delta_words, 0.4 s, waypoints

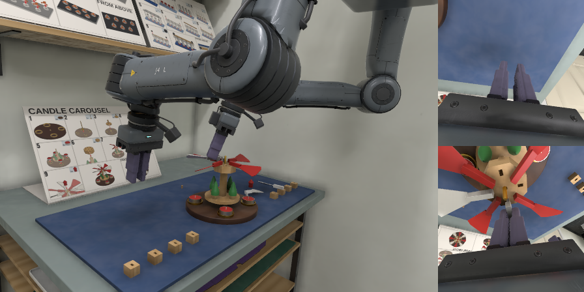R -5 180 795, -32 94 -7, 13 -3 -99, 7. L -184 214 653, -14 98 11, -63 0 -77, 15. Base. Camera 1203, 1 19 98, 100 -7 0

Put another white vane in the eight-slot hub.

R down 10 tipaway 0 close 7 L right 0 tipaway 0 B500500500
